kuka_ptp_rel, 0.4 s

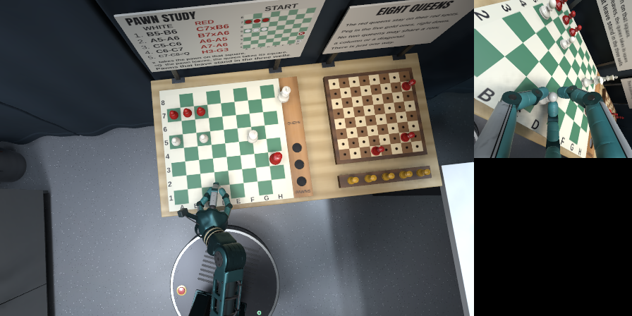R joints -10 -18 119 36 -74 41, 422 122 36, 79 15 -59, 45 -80 41, 18, tips 0 -18 152, 15 9 152, -15 9 153. Torso joints 701. Base. Camera 419 56 1015, 12 3 -99, 26 -96 0

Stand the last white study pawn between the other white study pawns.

PTP_REL {A1 -0.01, A2 0.02, A3 0.45, A4 -0.08, A5 -0.38, A6 0.29}
GRIP(0.0)
SET_thumb({thumb_x 0.0, thumb_y 1.2, thumb_z -1.0})
SET_index({index_x -2.4, index_y -0.8, index_z -2.1})
SET_middle({middle_x 2.3, middle_y -1.8, middle_z -2.0})
